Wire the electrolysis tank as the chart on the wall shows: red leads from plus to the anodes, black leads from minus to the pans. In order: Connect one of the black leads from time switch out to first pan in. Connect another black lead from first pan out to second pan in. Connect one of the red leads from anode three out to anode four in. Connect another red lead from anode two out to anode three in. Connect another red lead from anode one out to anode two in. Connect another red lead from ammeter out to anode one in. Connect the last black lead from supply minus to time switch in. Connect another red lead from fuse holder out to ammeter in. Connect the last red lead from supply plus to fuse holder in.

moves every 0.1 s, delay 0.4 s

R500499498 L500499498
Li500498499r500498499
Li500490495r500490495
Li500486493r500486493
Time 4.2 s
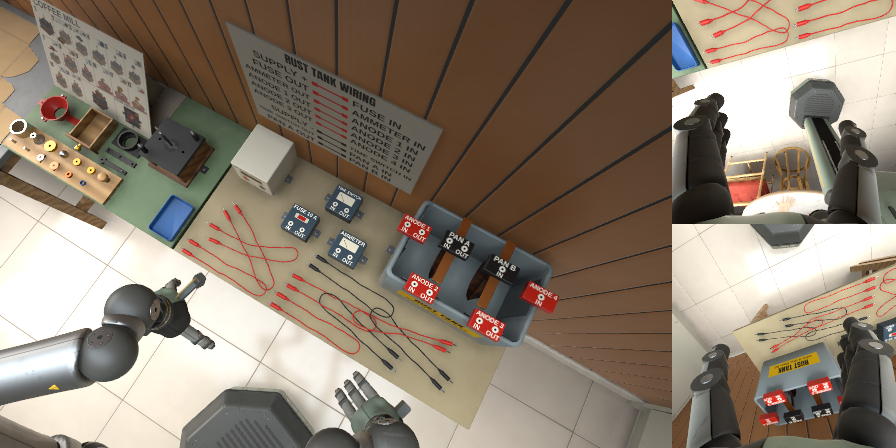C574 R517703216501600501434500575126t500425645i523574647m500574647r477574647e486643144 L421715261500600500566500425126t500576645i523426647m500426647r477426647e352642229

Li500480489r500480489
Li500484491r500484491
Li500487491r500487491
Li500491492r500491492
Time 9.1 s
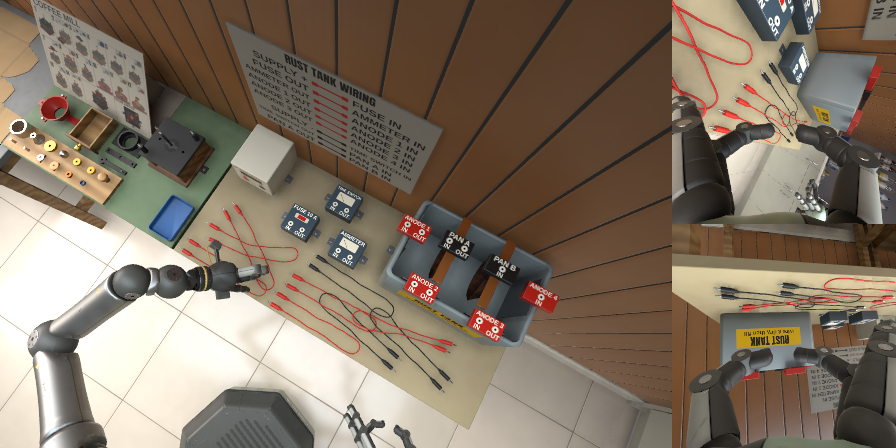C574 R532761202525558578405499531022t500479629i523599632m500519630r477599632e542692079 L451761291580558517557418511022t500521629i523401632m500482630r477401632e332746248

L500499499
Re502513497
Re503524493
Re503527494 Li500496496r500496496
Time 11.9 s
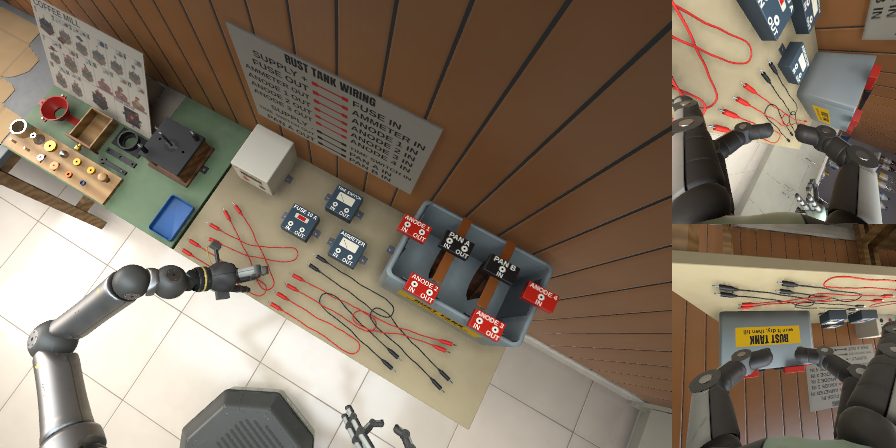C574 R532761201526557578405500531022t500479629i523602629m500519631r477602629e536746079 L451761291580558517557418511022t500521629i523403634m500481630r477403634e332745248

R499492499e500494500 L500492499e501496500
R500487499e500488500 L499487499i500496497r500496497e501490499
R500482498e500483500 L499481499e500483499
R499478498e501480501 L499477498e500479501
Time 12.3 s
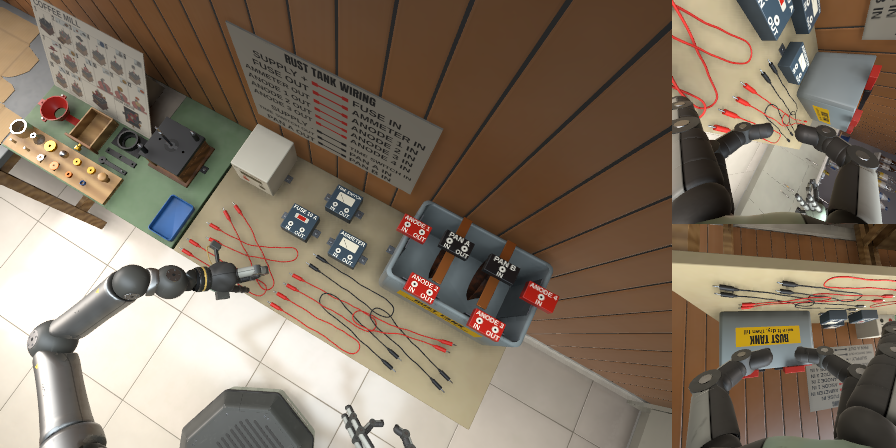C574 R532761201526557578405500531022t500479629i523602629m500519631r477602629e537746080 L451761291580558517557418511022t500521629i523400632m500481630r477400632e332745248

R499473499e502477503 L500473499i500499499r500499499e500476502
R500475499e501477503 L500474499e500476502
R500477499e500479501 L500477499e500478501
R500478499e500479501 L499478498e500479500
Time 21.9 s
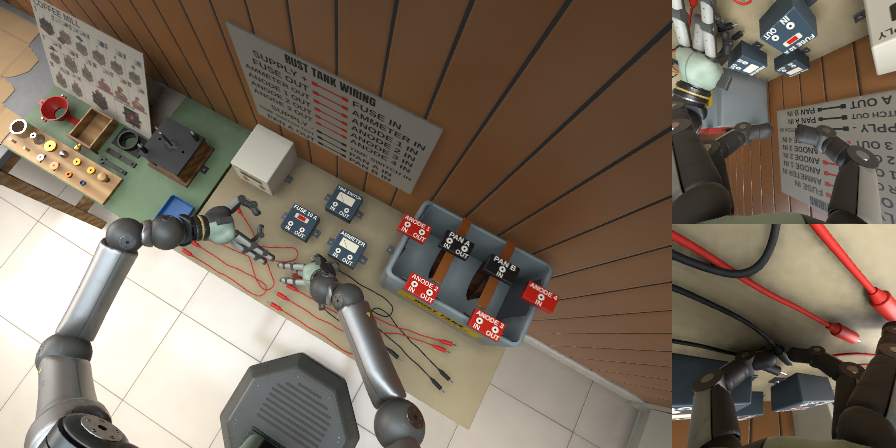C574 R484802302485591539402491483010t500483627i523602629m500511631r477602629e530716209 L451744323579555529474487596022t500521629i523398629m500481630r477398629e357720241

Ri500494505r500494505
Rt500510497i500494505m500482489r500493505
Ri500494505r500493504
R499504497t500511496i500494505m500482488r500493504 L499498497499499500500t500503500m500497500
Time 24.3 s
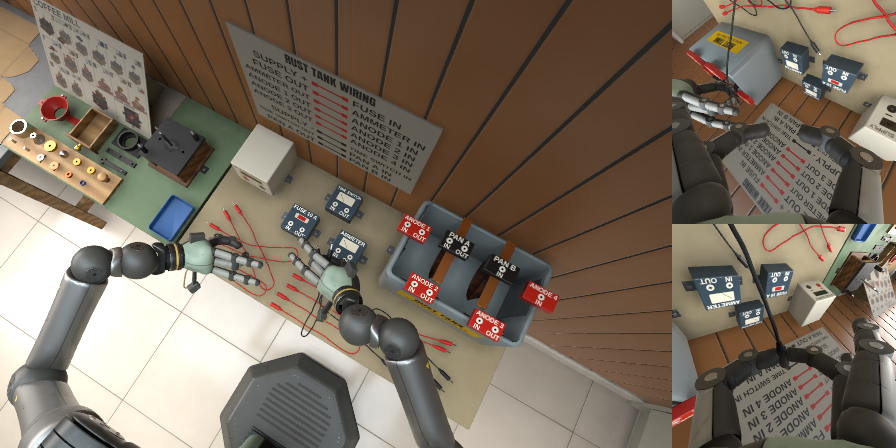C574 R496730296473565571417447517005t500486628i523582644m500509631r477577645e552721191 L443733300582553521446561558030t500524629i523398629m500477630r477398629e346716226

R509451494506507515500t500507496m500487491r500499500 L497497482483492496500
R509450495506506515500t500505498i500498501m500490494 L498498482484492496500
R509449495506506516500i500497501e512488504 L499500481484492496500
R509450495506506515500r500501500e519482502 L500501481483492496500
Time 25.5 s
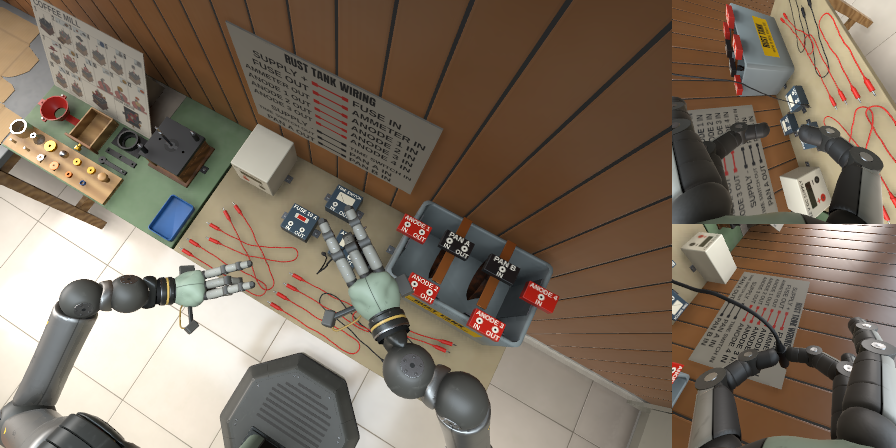C574 R507664293467521592478404514005t500486628i523578645m500509631r477578645e561708196 L443736279586550513453586478030t500524629i523398629m500477630r477398629e345718209

R500488498502500504500 L509514498483492498500
L509515499483492498500
L509515500483493498500
L509514501483493498500
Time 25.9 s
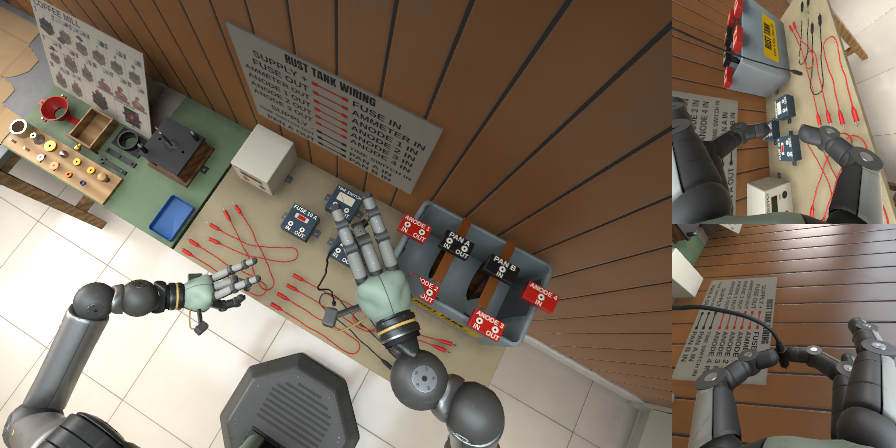C574 R508648292466510594496400509005t500486628i523578645m500509631r477578645e561704200 L446742277587549510461579452030t500524629i523398629m500477630r477398629e348721207

L509514501483492498500
L509515502483492499500
L509514502483493499500
L510514503482493499500
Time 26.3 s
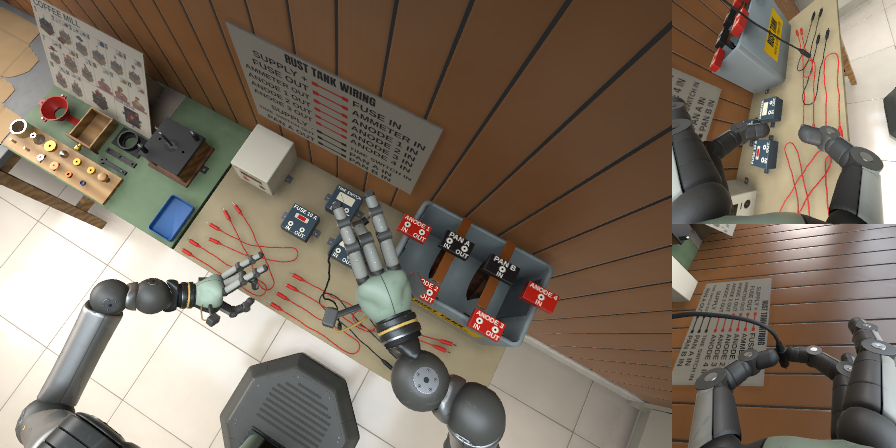C574 R508647292466509594497400508005t500486628i523578645m500509631r477578645e561704200 L450749277587548507470565430030t500524629i523398629m500477630r477398629e352724209

L510513503483492499500
L509513504483492499500
L509513504483493499500e503500512
L510513504483493499500e501499514
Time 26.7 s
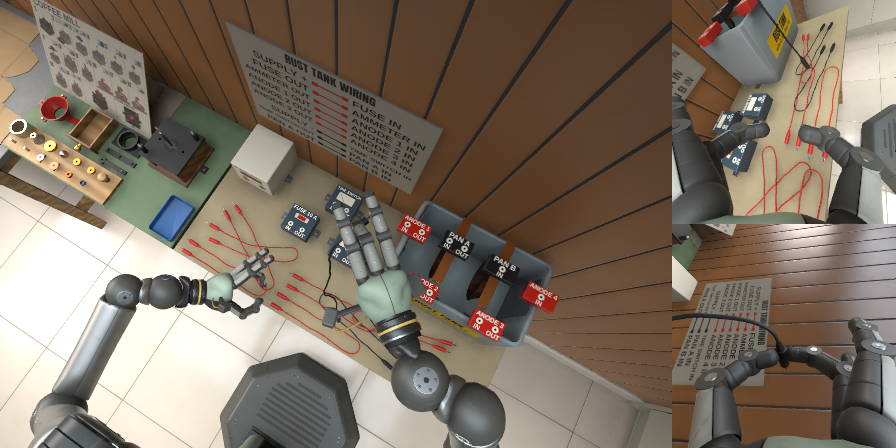C574 R508647292466509594497400508005t500486628i523578645m500509631r477578645e561704200 L454755279588547504481544412030t500524629i523398629m500477630r477398629e356728212

L510513504483493499500
L510511503484493500500
L508507502488495500500
L506504500492497500500
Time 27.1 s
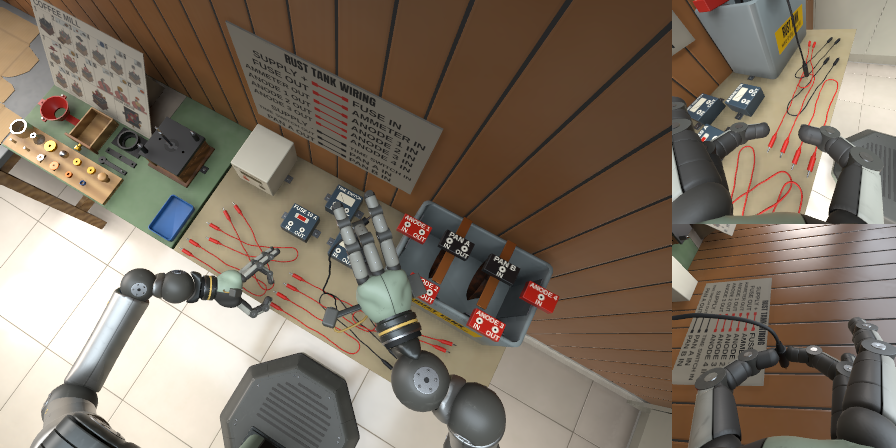C574 R508647292466509594497400508005t500486628i523578645m500509631r477578645e561704200 L458761281589546502491520402030t500525629i523398629m500477630r477398629e358729216

hold
hold
hold
hold
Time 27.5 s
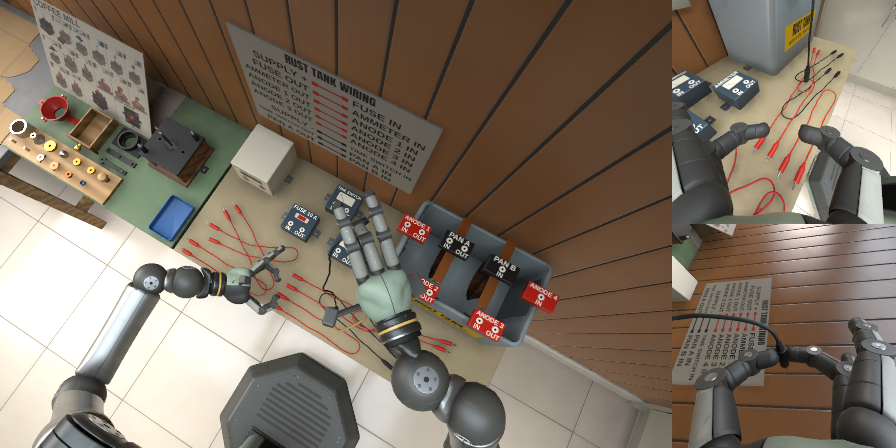C574 R508647292466509594497400508005t500486628i523578645m500509631r477578645e561704200 L462765283589545499499500400030t500525629i523398629m500477630r477398629e362731219

hold
R501499498
hold
hold
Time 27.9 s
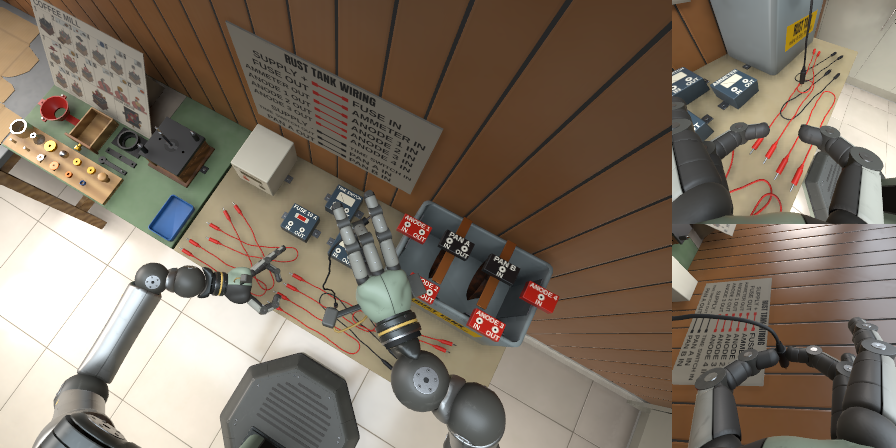C574 R508647292466509594497400508005t500486628i523578645m500509631r477578645e561704200 L462765283589545499499500400030t500525629i523398629m500477630r477398629e362731219

hold
hold
hold
hold
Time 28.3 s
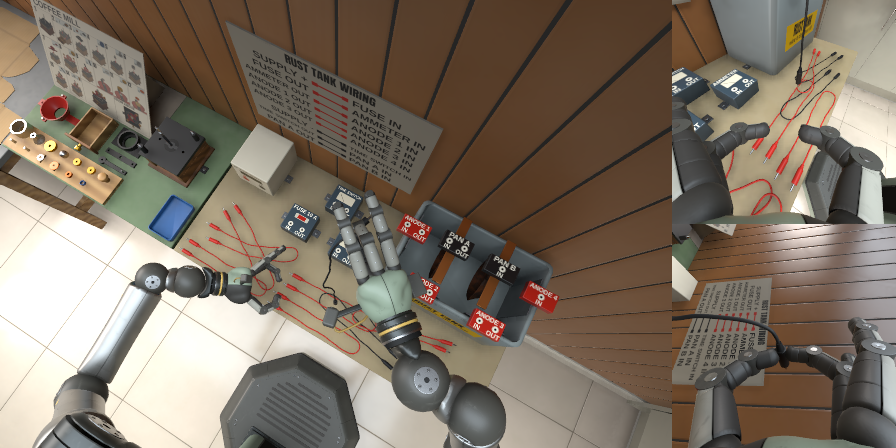C574 R508647292466509594497400508005t500486628i523578645m500509631r477578645e561704200 L462765283589545499499500400030t500525629i523398629m500477630r477398629e362731219

hold
hold
hold
hold
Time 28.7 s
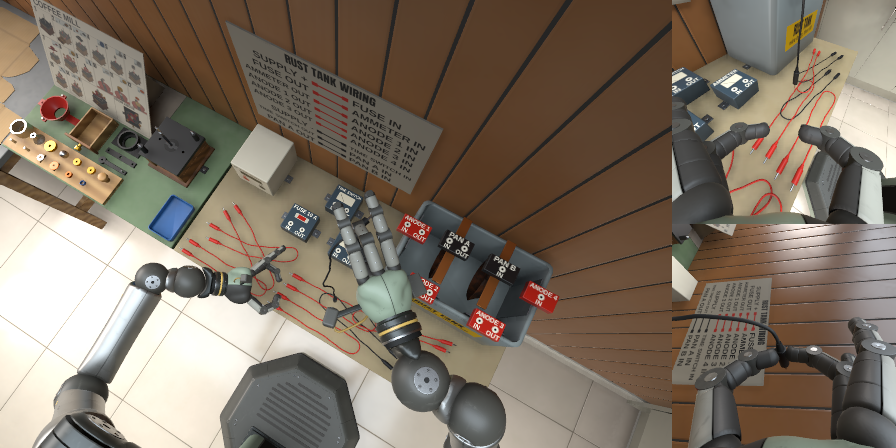C574 R508647292466509594497400508005t500486628i523578645m500509631r477578645e561704200 L462765283589545499499500400030t500525629i523398629m500477630r477398629e362731219

hold
hold
hold
hold
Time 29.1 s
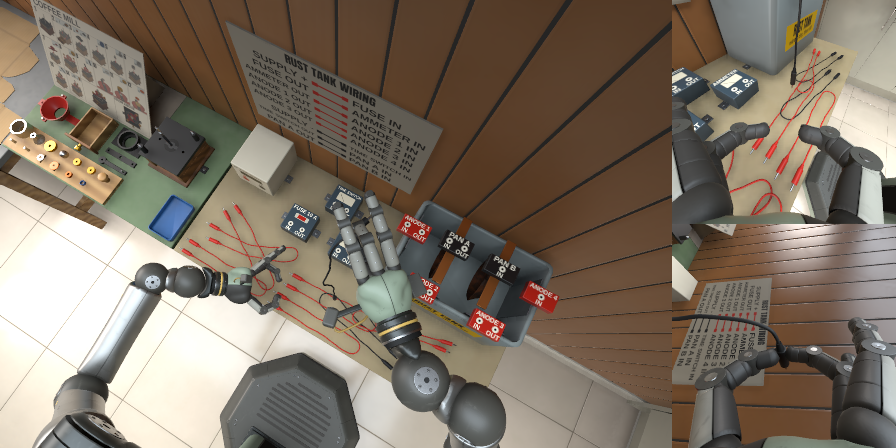C574 R508647292466509594497400508005t500486628i523578645m500509631r477578645e561704200 L462765283589545499499500400030t500525629i523398629m500477630r477398629e362731219

hold
hold
hold
hold
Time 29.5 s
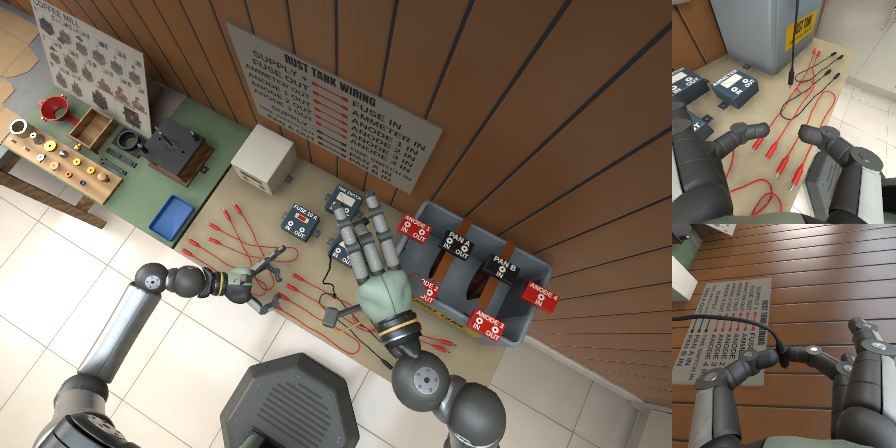C574 R508647292466509594497400508005t500486628i523578645m500509631r477578645e561704200 L462765283589545499499500400030t500525629i523398629m500477630r477398629e362731219

hold
Rt500505497m500491495
hold
hold
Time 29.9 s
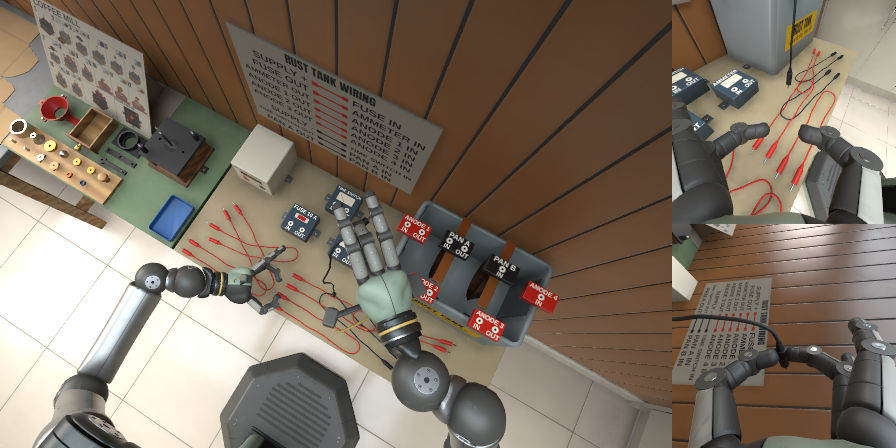C574 R508647292466509594497400508005t500486628i523578645m500509631r477578645e561704200 L462765283589545499499500400030t500525629i523398629m500477630r477398629e362731219

hold
hold
hold
hold
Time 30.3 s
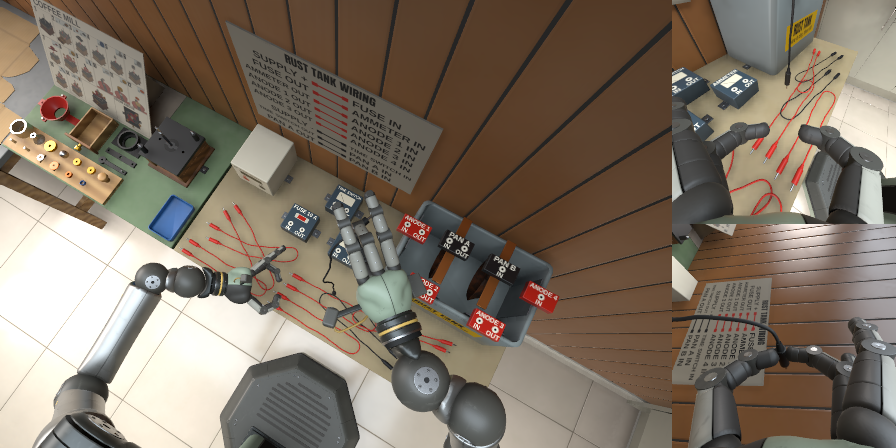C574 R508647292466509594497400508005t500486628i523578645m500509632r477578645e561704200 L462765283589545499499500400030t500525629i523398629m500477630r477398629e362731219

hold
hold
hold
hold
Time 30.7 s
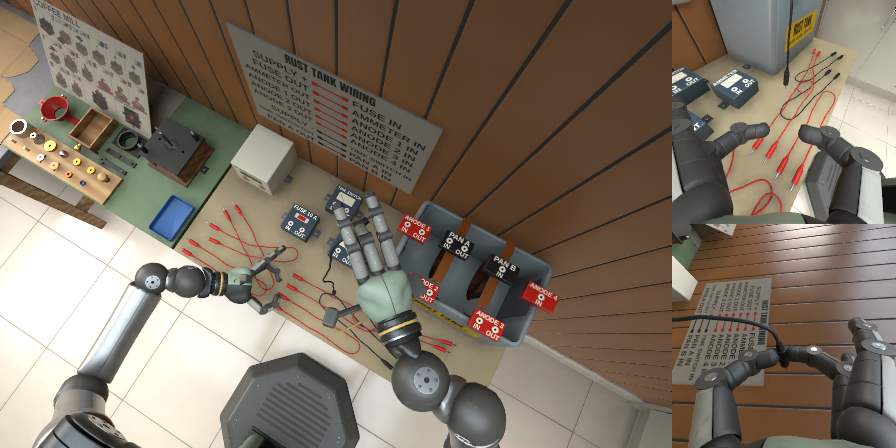C574 R508647292466509594497400508005t500486628i523578645m500509632r477578645e561704200 L462765283589545499499500400030t500525629i523398629m500477630r477398629e362731219

hold
L519506498
L538512498
L547514498
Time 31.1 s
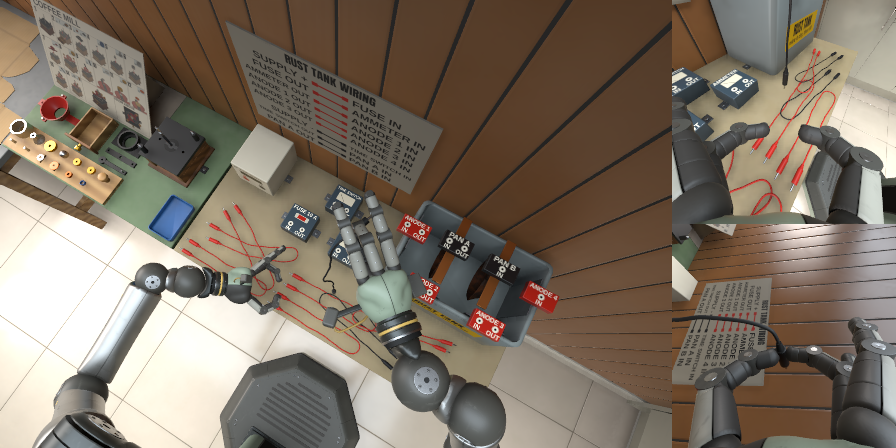C574 R508647292466509594497400508005t500486628i523578645m500509632r477578645e561704200 L462765283589545499499500400030t500525629i523398629m500477630r477398629e362731219

L546514497
L546514496
L542512497501499499500
L526507497
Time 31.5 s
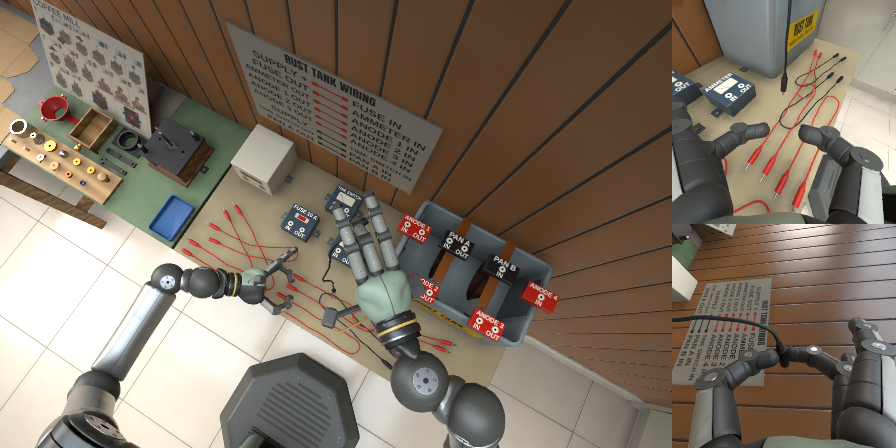C574 R508647292466509594497400508005t500486628i523578645m500509632r477578645e561704200 L475770283589545499499500400030t500525629i523398629m500477630r477398629e371735221

L508502498
L500499499
hold
hold
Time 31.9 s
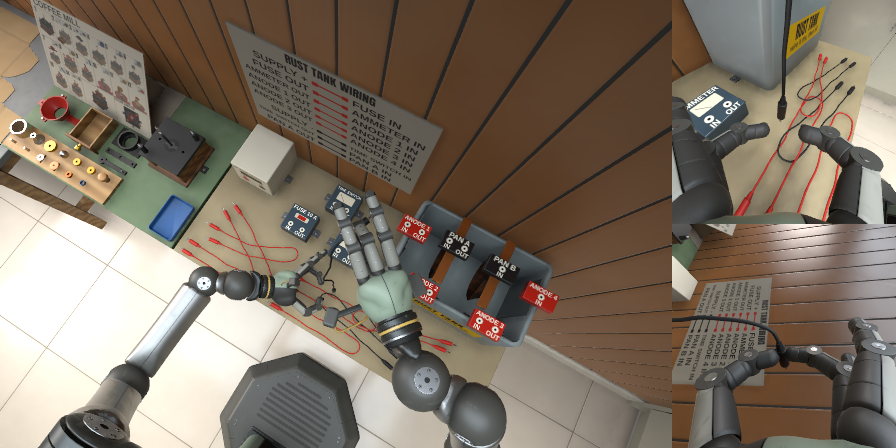C574 R508647292466509594497400508005t500486628i523578645m500509632r477578645e561704200 L491775282590544500500500400030t500525629i523398629m500477630r477398629e382739223

L502499500t500498500
L512499504501500501500t500496500m500503500
L520499507t500497499m500503499
L516499506t500494498i500504503m500509496r500504503
